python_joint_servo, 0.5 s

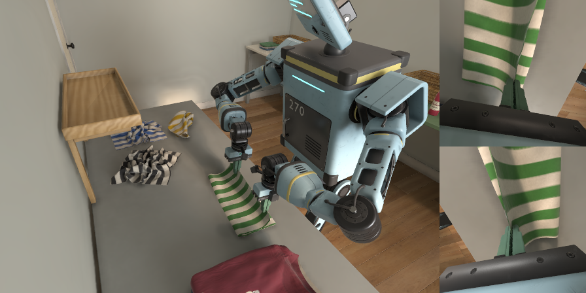R joints 63 38 -89 123 52 -87 -5, 302 -128 857, 7 1 -100, 100 1 7, 3. L joints 65 36 -92 122 52 -86 -2, 302 118 856, 7 -1 -100, -100 0 -7, 2. Torso joints 514. Base. Camera 735 693 1611, -33 -76 -56, -92 39 0
right.servo_j([1.103, 0.662, -1.555, 2.138, 0.902, -1.514, -0.088])
right.gripper.move(0.003)
left.servo_j([1.141, 0.629, -1.598, 2.125, 0.913, -1.500, -0.044])
left.gripper.move(0.002)
torso.move(0.514)
base.move(0.000, 0.000, 0.000)

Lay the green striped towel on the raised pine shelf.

right.servo_j([1.102, 0.662, -1.556, 2.136, 0.901, -1.512, -0.090])
right.gripper.move(0.000)
left.servo_j([1.089, 0.628, -1.641, 2.133, 0.795, -1.475, -0.005])
left.gripper.move(0.026)
